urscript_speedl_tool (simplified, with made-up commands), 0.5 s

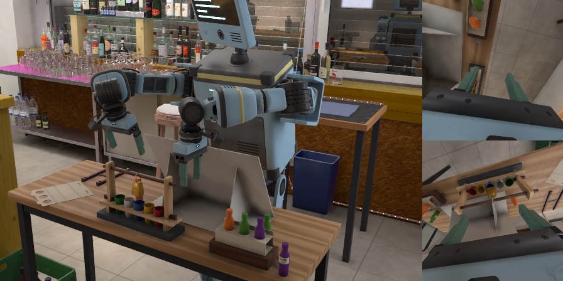R -265 495 1452, 18 94 28, -85 1 53, 110. L -53 539 1302, -1 100 -1, -52 -2 -85, 60. Base. Camera 791, 0 31 95, 100 -1 0

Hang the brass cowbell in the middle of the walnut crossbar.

halt
